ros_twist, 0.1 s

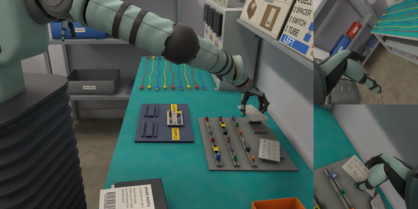R 297 -746 70, 1 -4 -100, 48 -88 4, 54, tips 13 6 105, 18 73 106, 3 73 105. L 554 82 255, 0 0 -100, -100 0 0, 81, tips 13 10 103, 18 -89 104, 3 -89 105. Base. Camera -636 -629 511, 88 22 -42, 23 -97 -2

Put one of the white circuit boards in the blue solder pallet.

right_twist: {linear: {x: 0.023, y: 0.168, z: 0.007}, angular: {x: -0.02, y: 0.00, z: 1.27}}
right_gripper: {position: 0.040}
right_thumb: {thumb_x: 0.000, thumb_y: 0.000, thumb_z: 0.000}
right_index: {index_x: 0.000, index_y: 0.000, index_z: 0.000}
right_middle: {middle_x: 0.000, middle_y: 0.000, middle_z: 0.000}
left_twist: {linear: {x: 0.000, y: 0.000, z: 0.000}, angular: {x: 0.00, y: 0.00, z: 0.00}}
left_gripper: {position: 0.081}
left_thumb: {thumb_x: 0.000, thumb_y: 0.000, thumb_z: 0.000}
left_index: {index_x: 0.000, index_y: 0.000, index_z: 0.000}
left_middle: {middle_x: 0.000, middle_y: 0.000, middle_z: 0.000}
cmd_vel: {linear: {x: 0.000, y: 0.000}, angular: {z: 0.00}}
